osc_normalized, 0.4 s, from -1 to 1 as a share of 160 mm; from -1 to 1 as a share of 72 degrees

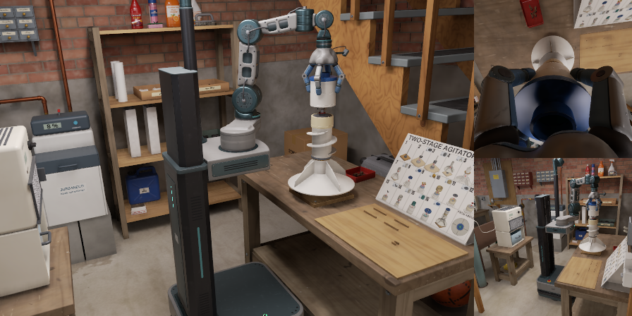R 415 -57 453, 0 0 -100, -78 -62 0, 92, tips 0 -55 157, 55 0 157, 0 56 157, -56 0 157. Base. Camera -532 -1426 712, 36 88 -31, 92 -39 -5

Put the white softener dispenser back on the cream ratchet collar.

[-0.001, -0.001, -0.179, 0.000, 0.000, 0.000, 0.04, 0.000, 0.000, 0.000, 0.000, 0.000, 0.000, 0.000, 0.000, 0.000, 0.000, 0.000, 0.000, 0.000, 0.000, 0.000]
